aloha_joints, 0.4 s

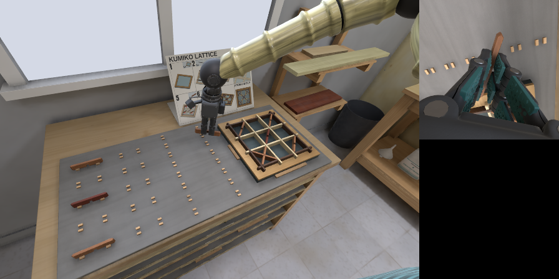R joints 127 36 38 110 -67 -56 3, 704 -203 105, 0 1 -100, 76 -64 0, 7. Torso joints 651. Base. Camera 268 131 621, 54 -43 -72, -55 -83 8
[2.225, 0.631, 0.659, 1.922, -1.176, -0.981, 0.057, 0.07, 0.651, 0.000, 0.000, 0.000]

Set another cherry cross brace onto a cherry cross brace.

[2.309, 0.805, 0.540, 1.934, -1.210, -1.022, 0.049, 0.00, 0.650, 0.000, 0.000, 0.000]
